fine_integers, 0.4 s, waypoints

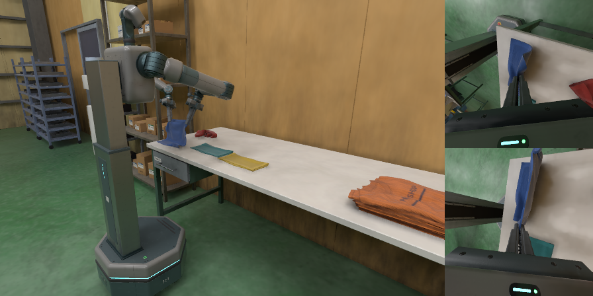R 446 36 973, -42 13 -90, 91 3 -42, 3. L 443 259 959, -28 -44 -85, 85 29 -44, 4. Base. Camera -644 -1474 1356, 66 69 -30, 72 -69 -1
44572,3625,97313,-19246,-19285,2936,301,44309,25943,95943,16604,25154,-8595,446,0,0,0

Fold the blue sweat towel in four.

48328,3636,93493,-19362,-19306,2634,4,47819,25916,92100,15686,26606,-7986,0,0,2,-3
